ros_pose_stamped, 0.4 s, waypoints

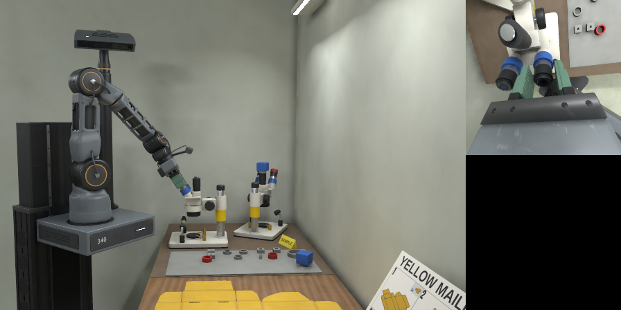R 200 314 1051, 40 34 -85, 65 -76 0, 38. Base. Camera 1295 -915 1306, -56 82 -9, 82 57 1
pose: {position: {x: 0.1998, y: 0.3142, z: 1.0508}, orientation: {x: -0.903, y: -0.334, z: -0.254, w: 0.092}}
gripper: {position: 0.0384}
base: {forward: 0.0000, left: 0.0000, turn_left: 0.000}

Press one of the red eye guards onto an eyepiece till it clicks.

pose: {position: {x: 0.1876, y: 0.3026, z: 1.0807}, orientation: {x: -0.903, y: -0.334, z: -0.254, w: 0.092}}
base: {forward: -0.0002, left: 0.0000, turn_left: 0.000}
